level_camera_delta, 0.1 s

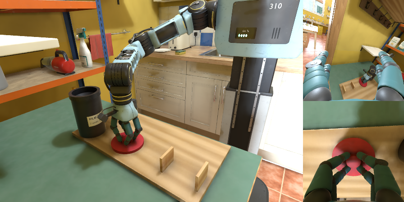R -100 369 512, 0 100 -1, -77 0 64, 14, tips 19 -15 131, 19 15 132, -19 15 131, -19 -15 132. L 308 -97 325, -94 7 -33, -33 -35 87, 112, tips 19 66 131, 19 -66 131, -19 -66 131, -19 66 131. Base. Camera 410, -2 42 91, 100 5 0

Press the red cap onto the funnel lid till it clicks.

R500498500500499500486t500511495i500482491m500484492r500517491 L500500500 B500500500
